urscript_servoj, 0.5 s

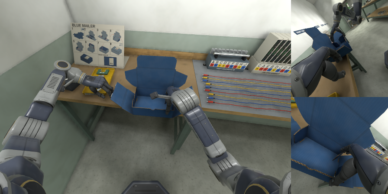R joints 27 32 -53 113 2 -93 41, 508 -116 923, 17 7 -98, 98 -14 16, 96, tips 15 -16 121, 21 106 124, 4 110 123, -13 110 120, -29 107 100. L joints 38 66 -54 44 108 -101 -91, 550 212 925, -4 -39 -92, 10 92 -39, 36, tips 15 -21 124, 23 -72 125, 6 -72 125, -10 -40 66, -21 -39 60. Torso joints 545. Base. Head 0 48. Camera 112 1 1405, 67 0 -75, 0 -100 0
servoj([0.4719, 0.5644, -0.9270, 1.9804, 0.0360, -1.6172, 0.7190]) # right
rq_move(0) # right
set_thumb([0.015, -0.016, 0.121]) # right
set_index([0.021, 0.106, 0.124]) # right
set_middle([0.004, 0.110, 0.123]) # right
set_ring([-0.013, 0.110, 0.120]) # right
set_little([-0.029, 0.107, 0.100]) # right
servoj([0.6602, 1.1591, -0.9380, 0.7606, 1.8872, -1.7597, -1.5871]) # left
rq_move(160) # left
set_thumb([0.015, -0.021, 0.124]) # left
set_index([0.023, -0.072, 0.125]) # left
set_middle([0.006, -0.072, 0.125]) # left
set_ring([-0.010, -0.040, 0.066]) # left
set_little([-0.021, -0.039, 0.060]) # left
set_torso([0.545])
set_base([0.000, 0.000, 0.0000])
set_head([-0.0006, 0.8386])

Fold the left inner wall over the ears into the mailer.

servoj([0.4706, 0.5670, -0.9228, 1.9701, 0.0483, -1.6171, 0.7178]) # right
set_thumb([0.015, -0.014, 0.122]) # right
set_index([0.021, 0.109, 0.122]) # right
set_middle([0.004, 0.107, 0.124]) # right
set_ring([-0.013, 0.110, 0.119]) # right
set_little([-0.028, 0.108, 0.099]) # right
servoj([0.6070, 1.1277, -0.9346, 0.9773, 1.9138, -1.6328, -1.3749]) # left
rq_move(159) # left
set_base([0.000, 0.000, 0.0001])
set_head([-0.0014, 0.8362])
